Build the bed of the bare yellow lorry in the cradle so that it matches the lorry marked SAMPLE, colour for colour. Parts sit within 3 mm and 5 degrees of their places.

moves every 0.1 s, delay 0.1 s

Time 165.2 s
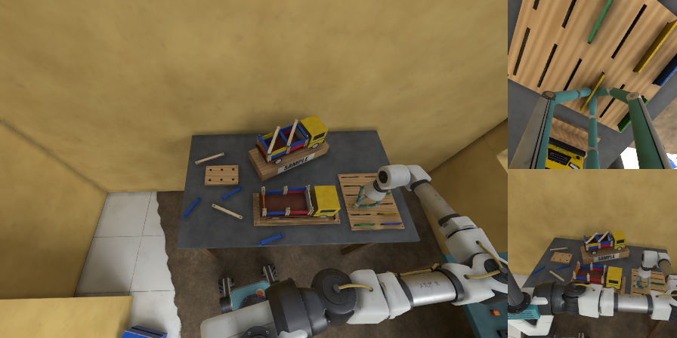C561 R625749341500600500503500400005t500490700i507505700m493505700e642652256

Ri496497500
Rt500505498i497497498m504497498
Rt500510497i492495496m509495497
Rt500513495i488492493m514492494
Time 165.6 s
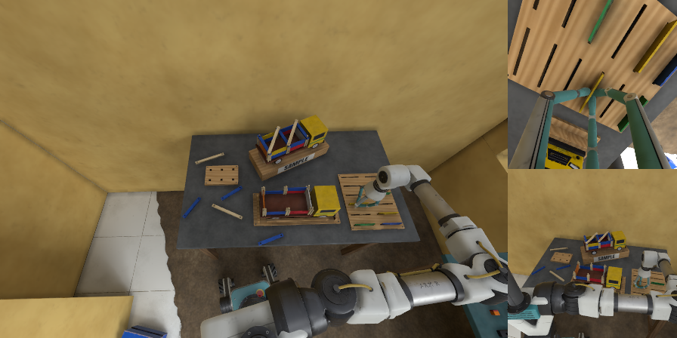C561 R625749341500600500503500400003t500490700i504503699m494504699e642652256

R499495499
R499490499i488491494
R499478499
R498464499
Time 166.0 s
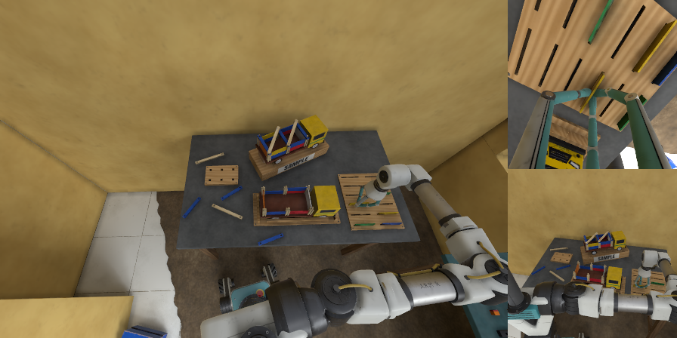C561 R625747341500600500503500400001t500491699i504504699m495504699e642652255

R495450499
R490441499e500500498
R482437500e500503502
R474438501
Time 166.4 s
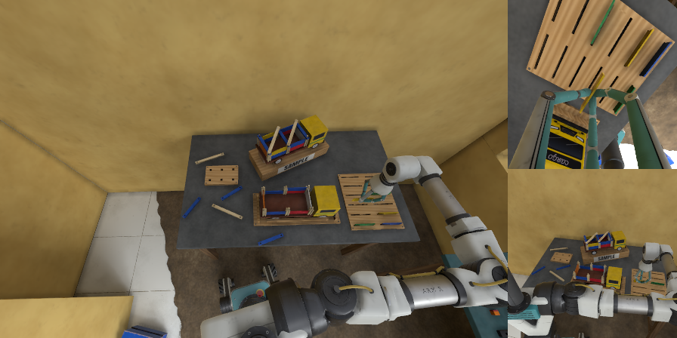C561 R623731341500600501503501400000t500491699i504503699m495504699e642651253

R465443501
R457451502500500500500
R448459502
R442468503
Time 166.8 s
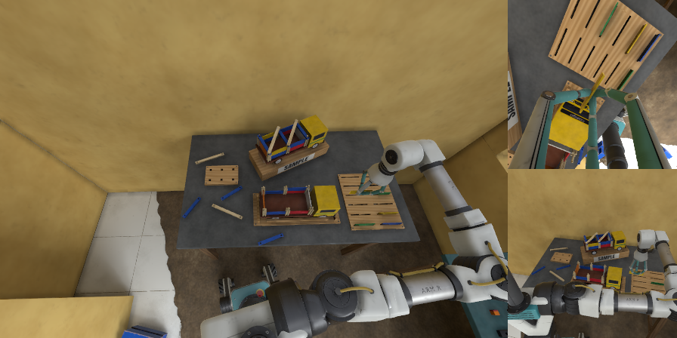C561 R612713342500600501503501400000t500491699i504503699m495504699e642652257

R437477503500500500500
R435485504
R434491504
R433495504
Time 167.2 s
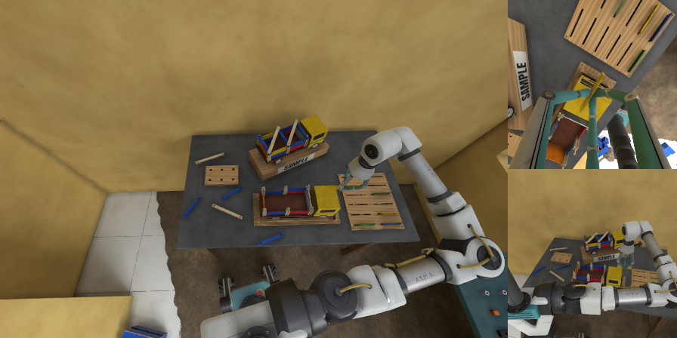C561 R591705344500600502503502400000t500491699i504503699m495504699e640654269

R433498503501500500500
R433499503
R433499503e476505549
R433498504
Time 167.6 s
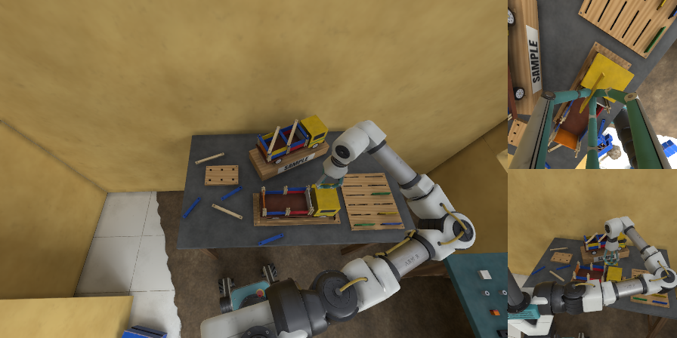C561 R568705345501600502503502400000t500491699i504503699m495504699e634656286

R433499504500500501500
R433500503
R434502503
R435503503
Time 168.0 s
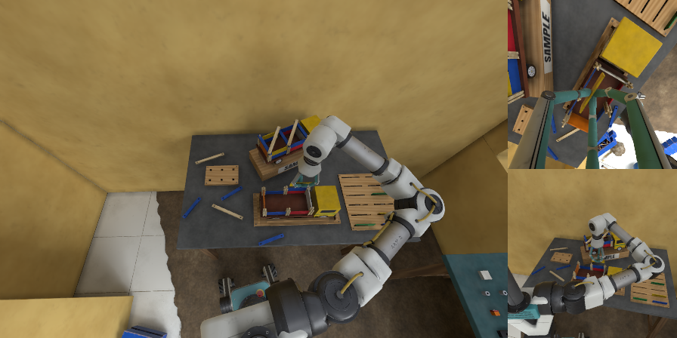C561 R546705347500600502503502400000t500491699i504503699m495504699e623658305

R441505503
R450508502
R464510501
R479511499501500501500
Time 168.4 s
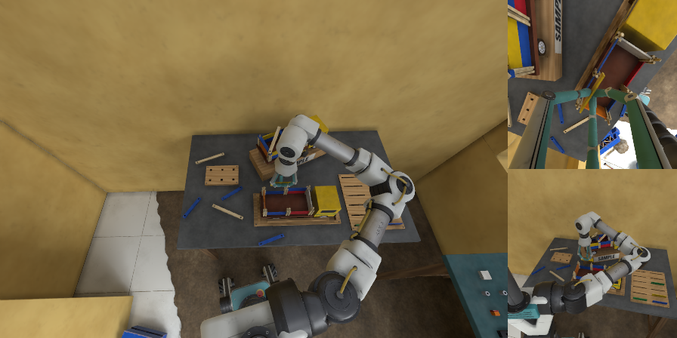C561 R527707348500600502503502400000t500491699i504503699m495504699e609660319

R490509499
hold
hold
hold
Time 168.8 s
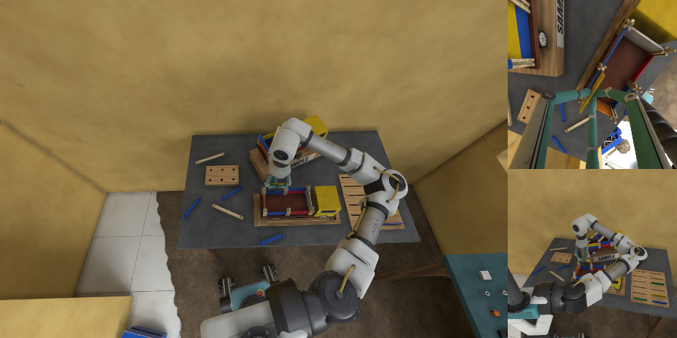C561 R523710348499600503503503400000t500491699i504503699m495504699e605661322

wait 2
R499499500
R499500500499500499500
R499501500
R499503499
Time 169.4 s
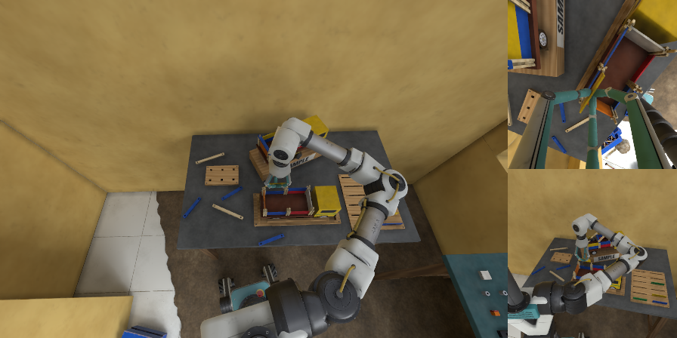C561 R523710348500600502503502400000t500491699i504503699m495504699e605661322

R499504499
R500505499
R500505499
R499505498
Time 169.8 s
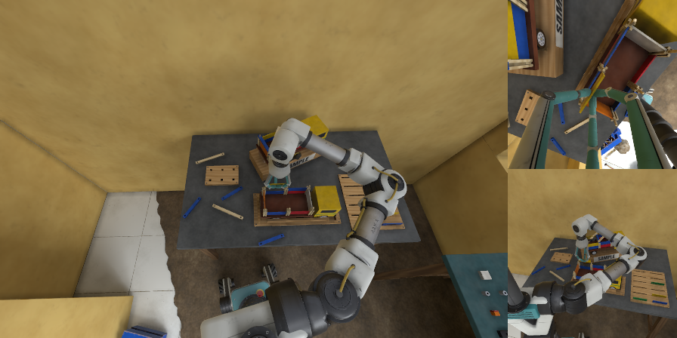C561 R524712349500600502503502400000t500491699i504503699m495504699e605662322

R499505498
R499505498
R499505499
R499505499
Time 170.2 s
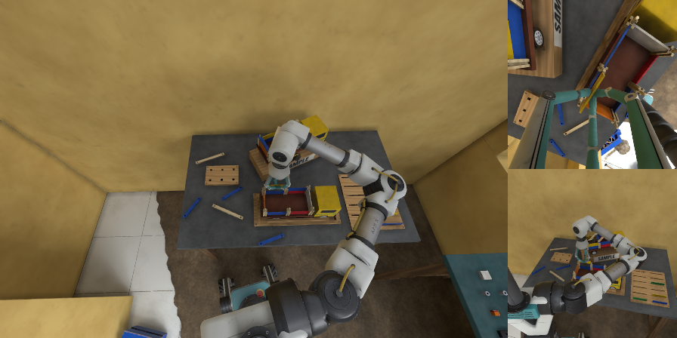C561 R523714348500600502503502400000t500491699i504503699m495504699e605663322

R499505499
R499505499
R500505499
R500506499
